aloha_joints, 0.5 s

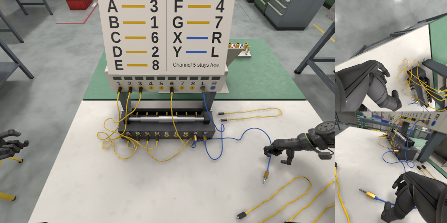R joints 69 74 -115 72 146 -57 -79, 353 -432 54, -41 14 -90, 57 81 -13, 23, tips 13 15 90, 13 64 91, 5 36 62, -8 34 56, -18 33 50. L joints 105 107 -120 97 -51 68 -95, 357 441 239, 36 -92 -17, 0 -18 98, 23, tips 14 -15 91, 14 -64 92, 6 -37 62, -8 -34 55, -18 -33 50. Torso joints 865. Base. Head 0 53. Camera 127 0 677, 61 0 -80, 0 -100 0
[1.824, 1.875, -2.091, 1.691, -0.885, 1.188, -1.656, 0.29, 0.014, -0.015, 0.091, 0.014, -0.064, 0.092, 0.006, -0.037, 0.062, -0.008, -0.034, 0.055, -0.018, -0.033, 0.050, 1.202, 1.284, -2.010, 1.252, 2.544, -0.999, -1.386, 0.28, 0.013, 0.015, 0.090, 0.013, 0.064, 0.091, 0.005, 0.036, 0.062, -0.008, 0.034, 0.056, -0.018, 0.033, 0.050, 0.865, 0.000, 0.000, 0.000, -0.002, 0.919]

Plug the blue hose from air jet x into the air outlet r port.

[1.824, 1.875, -2.089, 1.691, -0.886, 1.190, -1.654, 0.29, 0.013, -0.014, 0.091, 0.014, -0.064, 0.091, 0.006, -0.037, 0.062, -0.009, -0.034, 0.054, -0.018, -0.033, 0.050, 1.113, 1.266, -1.953, 1.222, 2.553, -0.979, -1.418, 0.29, 0.013, 0.015, 0.090, 0.013, 0.064, 0.091, 0.006, 0.036, 0.062, -0.009, 0.033, 0.056, -0.017, 0.033, 0.050, 0.864, 0.000, 0.000, 0.000, -0.002, 0.918]
